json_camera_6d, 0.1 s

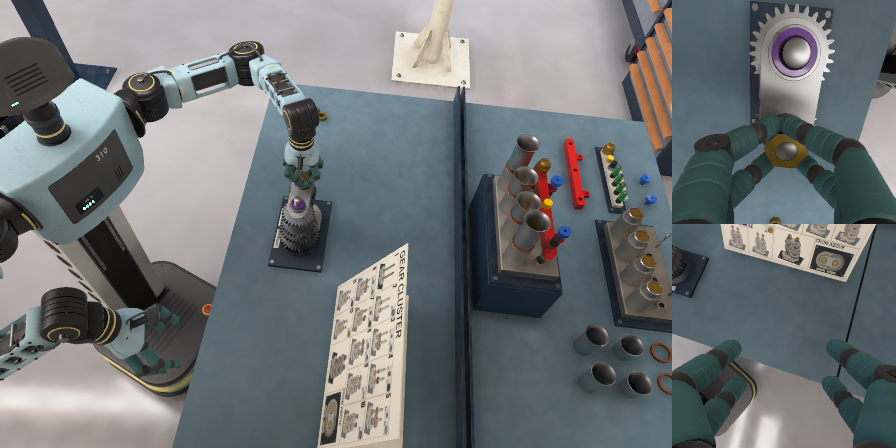R -323 230 974, 46 39 79, 20 83 -53, 70, tips 19 -43 130, 19 43 131, -19 43 131, -19 -42 131. L -86 -121 1327, -3 55 84, -100 -6 0, 0, tips 19 4 128, 19 -9 131, -19 -15 130, -19 16 131. Base. Camera 2113, 3 -55 -83
{"right": {"position": [-0.323, 0.230, 0.974], "rotation": [0.863, -0.402, -0.306, 0.199, 0.826, -0.527], "gripper": 0.070, "thumb": [0.019, -0.043, 0.130], "index": [0.019, 0.043, 0.131], "middle": [-0.019, 0.043, 0.131], "ring": [-0.019, -0.042, 0.131]}, "left": {"position": [-0.086, -0.121, 1.327], "rotation": [-0.048, 0.834, -0.550, -0.998, -0.059, -0.001], "gripper": 0.000, "thumb": [0.019, 0.004, 0.128], "index": [0.019, -0.009, 0.131], "middle": [-0.019, -0.015, 0.130], "ring": [-0.019, 0.016, 0.131]}, "base": [0.000, 0.000, 0.000]}

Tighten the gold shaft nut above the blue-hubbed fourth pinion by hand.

{"right": {"position": [-0.323, 0.229, 0.974], "rotation": [0.863, -0.403, -0.306, 0.199, 0.826, -0.527], "gripper": 0.070, "thumb": [0.019, -0.044, 0.130], "index": [0.019, 0.044, 0.131], "middle": [-0.019, 0.042, 0.131], "ring": [-0.019, -0.044, 0.131]}, "left": {"position": [-0.086, -0.123, 1.327], "rotation": [-0.619, 0.646, -0.447, -0.785, -0.532, 0.318], "gripper": 0.000, "thumb": [0.018, -0.004, 0.124], "index": [0.019, 0.009, 0.121], "middle": [-0.019, 0.002, 0.123], "ring": [-0.019, -0.004, 0.122]}, "base": [0.000, 0.000, 0.000]}
